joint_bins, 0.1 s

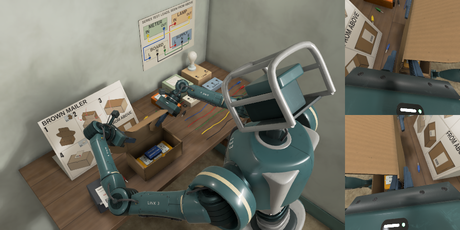R joints 52 23 -40 74 -89 74 -57, 562 -41 154, 6 81 -59, 100 -7 0, 8. L joints 63 27 -46 64 -84 87 -67, 574 111 169, -5 -70 -71, -100 7 0, 34. Torso joints 401. Base. Camera -137 601 1072, 50 -54 -68, -74 -67 -2

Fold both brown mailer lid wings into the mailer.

128 128 128 128 128 128 128 0 128 128 128 128 128 128 128 86 128 128 128 128
